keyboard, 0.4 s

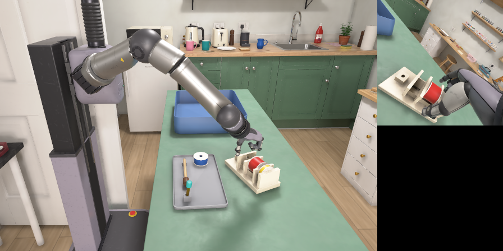R 198 458 769, 1 98 21, 95 -7 30, 45, tips 12 0 105, 12 79 106, 5 37 63, -8 34 56. Base. Camera 583, 0 43 90, 100 1 0

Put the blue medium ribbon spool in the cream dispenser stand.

> a71 f11 w40 i16 e4 j4
